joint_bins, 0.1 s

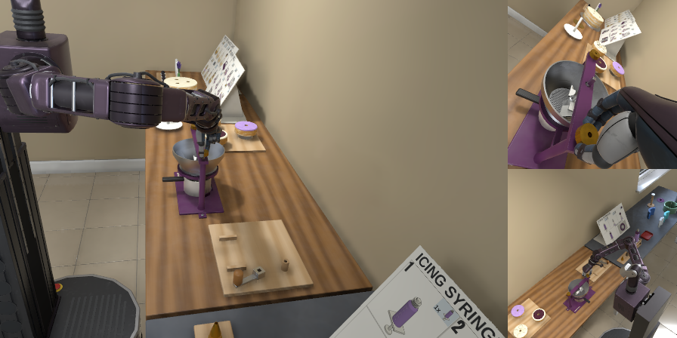R joints 103 43 -114 107 108 -38 -21, 468 -52 208, -1 0 -100, 27 96 -1, 23, tips 13 20 104, 20 55 105, 5 55 105, -9 36 47, -18 35 43. Torso joints 687. Base. Camera 364 -1036 707, 22 85 -48, 97 -20 10

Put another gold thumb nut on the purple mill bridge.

127 128 128 127 128 128 128 23 128 128 128 128 128 128 128 128 128 128 128 128 128 128 128 128 128 128 128
